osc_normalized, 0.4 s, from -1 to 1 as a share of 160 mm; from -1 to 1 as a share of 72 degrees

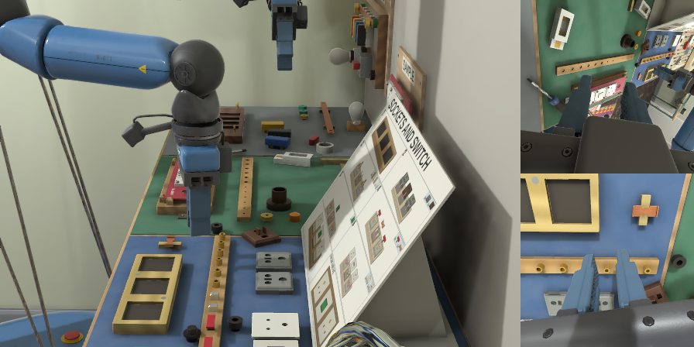R 404 -331 60, -1 0 -100, -19 98 0, 23. L 539 160 199, 1 -71 -70, -1 -70 71, 36. Base. Camera 487 -1382 510, 0 94 -34, 100 0 1

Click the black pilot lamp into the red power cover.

[0.012, -0.603, -0.007, 0.006, -0.001, -0.066, 0.51, 0.000, 0.000, 0.000, 0.000, 0.000, 0.000, 0.24, 0.000, 0.000, 0.000]
